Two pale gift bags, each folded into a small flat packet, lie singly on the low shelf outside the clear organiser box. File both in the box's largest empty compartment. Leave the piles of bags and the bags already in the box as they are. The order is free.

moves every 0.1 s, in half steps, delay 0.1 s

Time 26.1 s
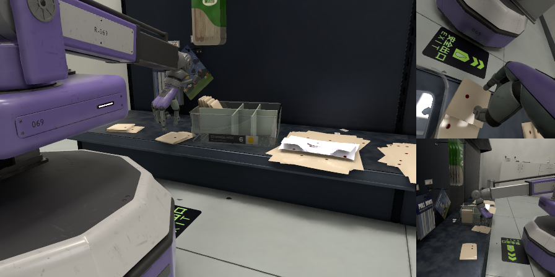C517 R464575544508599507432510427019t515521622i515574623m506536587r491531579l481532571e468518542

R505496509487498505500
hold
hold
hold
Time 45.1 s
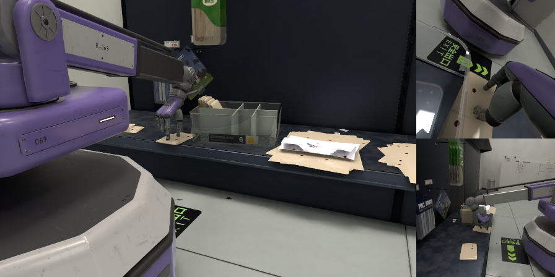C517 R465585543507600497436502423018t515521622i515573623m506536587r491531578l482532570e468529545

R485496482500504500500
R492488490t500503499
R496476495502502499500t501508498i501496500m500499497r500499497l501500498
R496460493510500499500t501508498i501495500m500498496r500499496l502499496
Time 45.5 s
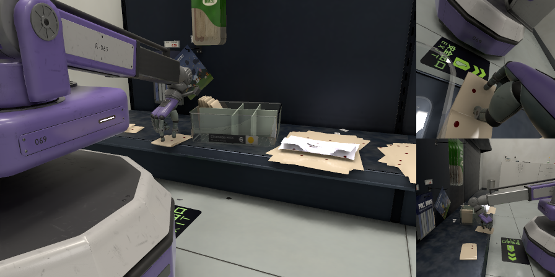C517 R461584539507600497435502424019t515521622i515574622m506536587r491531578l482532570e465528541

R494456489520502495500t500506499i500495500m500498496r500499496
R492468482529504492500t499494502i499503501m500501502r500501502l500501502
R492486477536504488500i499503501l500501502
R489498474540504486500i500504500r500501502l500501502
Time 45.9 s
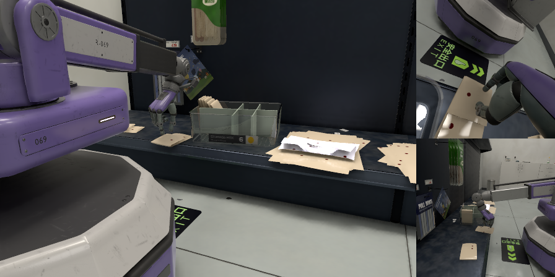C517 R460578538510599507434512426010t515527621i516570623m506535583r491531576l482531567e463520534

R489500474542502486500i500502500l500500502
R489502474542502486500i500501500
R489504474539500484500
R487506475539498484500
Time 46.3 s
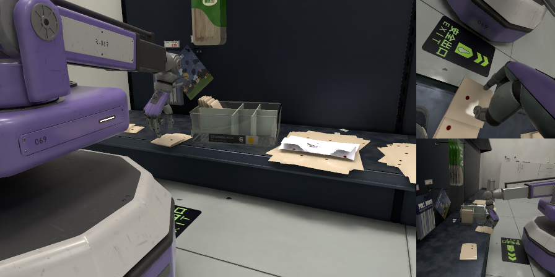C517 R459578534520591535435540435019t515521622i515574623m506536586r491532578l482532570e455516511

R488506477538498483500
R489506474540496480500
R490506476540496480500
R489506474538496481500
